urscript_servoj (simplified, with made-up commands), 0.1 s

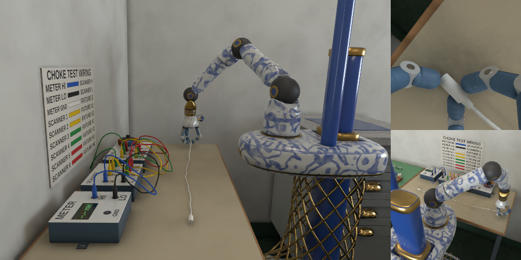R joints 68 54 35 99 -52 41 -107, 419 -343 821, 1 -8 -100, -23 97 -8, 19, tips 0 -25 132, 12 7 133, -11 7 133. Torso joints 565. Base. Camera 443 1138 1210, -4 -98 -21, -100 3 3
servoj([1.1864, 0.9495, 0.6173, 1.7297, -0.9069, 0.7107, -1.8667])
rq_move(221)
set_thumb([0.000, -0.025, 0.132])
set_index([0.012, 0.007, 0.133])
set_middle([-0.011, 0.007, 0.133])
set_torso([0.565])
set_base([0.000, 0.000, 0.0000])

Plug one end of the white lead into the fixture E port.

servoj([1.1906, 0.9409, 0.6239, 1.7307, -0.8992, 0.7191, -1.8729])
rq_move(255)
set_thumb([0.000, -0.010, 0.123])
set_index([-0.006, -0.004, 0.117])
set_middle([0.008, -0.004, 0.117])
